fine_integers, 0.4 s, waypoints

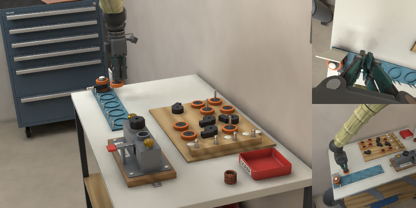R 716 190 93, -1 0 -100, -3 -100 0, 7. Camera 312 -1546 686, 28 88 -38, 95 -32 -6
71648,19011,9270,31396,-540,-105,652

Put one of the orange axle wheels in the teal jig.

71467,19270,8368,31415,-531,-96,43
